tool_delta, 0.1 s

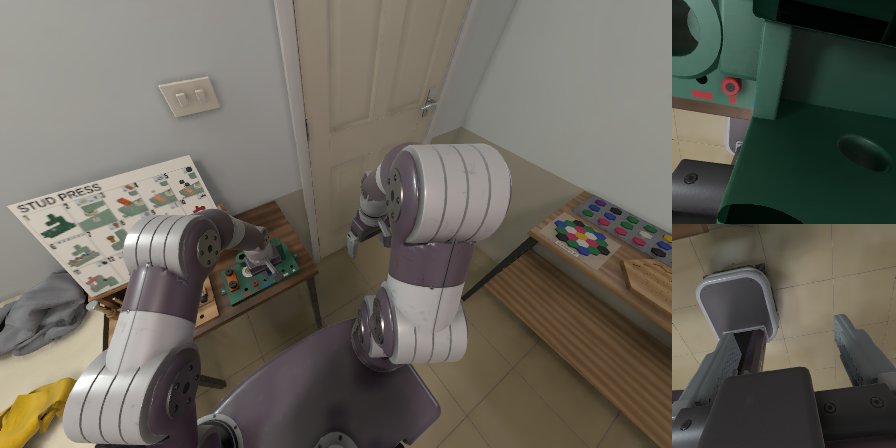R 91 543 368, 0 100 0, 86 0 52, 94. L -227 695 356, -5 100 7, 85 1 52, 18. Base. Camera 738, 0 77 64, 100 0 0

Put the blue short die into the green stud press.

R500500500 L499511512499500500492 B500500500
